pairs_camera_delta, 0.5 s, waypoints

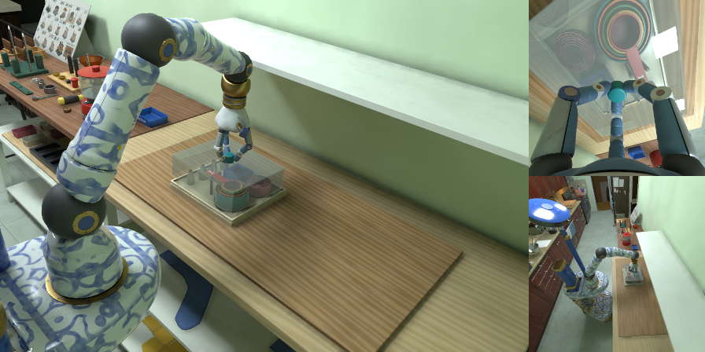R -95 -56 1216, -12 85 52, -98 -18 7, 21, tips 0 -18 145, 16 9 146, -17 9 145. Base. Camera 1585, 6 -85 -52

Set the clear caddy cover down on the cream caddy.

position x=+6 y=+5 z=+3 rotation rx=+0.1 ry=-0.1 rz=+0.2 grip=-15 thumb thumb_x=+0 thumb_y=+17 thumb_z=-9 index index_x=-24 index_y=-14 index_z=-17 middle middle_x=+23 middle_y=-13 middle_z=-15
